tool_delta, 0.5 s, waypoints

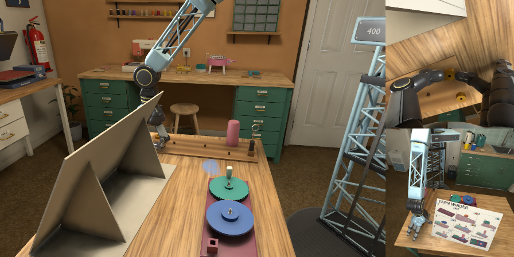R -152 451 845, 0 100 0, -82 0 57, 21, tips 0 -24 157, 30 110 169, 0 21 158, -30 112 167. Camera 463, 1 40 91, 100 -2 0

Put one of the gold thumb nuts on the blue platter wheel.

R503496449500500488484t500505498i500494504m500493498r500486508
